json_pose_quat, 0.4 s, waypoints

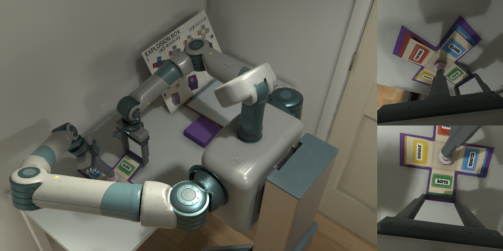R 545 1 41, 0 -1 -100, 100 0 0, 96. L 544 140 58, -34 -33 -88, 71 -71 0, 0. Base. Camera -356 746 1431, 44 -52 -73, -77 -64 0
{"right": {"position": [0.545, 0.001, 0.041], "rotation": [0.004, 0.706, 0.708, -0.001], "gripper": 0.096}, "left": {"position": [0.544, 0.140, 0.058], "rotation": [0.093, 0.895, 0.373, -0.227], "gripper": 0.000}, "base": [0.000, 0.000, 0.000]}

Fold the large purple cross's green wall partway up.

{"right": {"position": [0.543, 0.061, 0.097], "rotation": [-0.093, 0.701, 0.703, 0.084], "gripper": 0.092}, "left": {"position": [0.543, 0.140, 0.054], "rotation": [0.094, 0.896, 0.372, -0.225]}}
